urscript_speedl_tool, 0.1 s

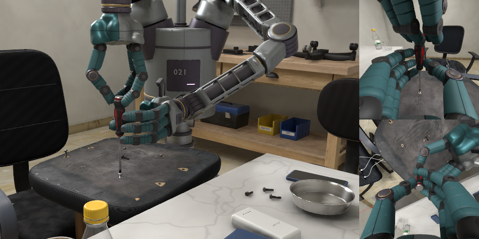R -176 243 1241, 0 100 -1, 96 0 29, 20, tips 0 -23 231, 37 7 232, 0 25 234, -37 16 234. L -162 337 1238, -60 1 -80, -80 0 60, 18, tips 0 26 232, 37 -26 234, 0 -20 235, -37 -14 235. Camera 461, 0 25 97, 100 -1 0

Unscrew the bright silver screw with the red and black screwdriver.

speedl(in_tool([-0.004, -0.025, 0.001, -0.02, -0.01, -1.75]), a=5) # right
rq_move(249) # right
set_thumb([0.000, 0.000, 0.000]) # right
set_index([0.000, 0.000, 0.000]) # right
set_middle([0.000, 0.000, 0.000]) # right
set_ring([0.000, 0.000, 0.000]) # right
speedl(in_tool([0.000, 0.001, 0.000, 0.00, 0.00, 0.00]), a=5) # left
rq_move(251) # left
set_thumb([0.000, 0.000, 0.000]) # left
set_index([0.000, 0.000, 0.000]) # left
set_middle([0.000, 0.000, 0.000]) # left
set_ring([0.000, 0.000, 0.000]) # left
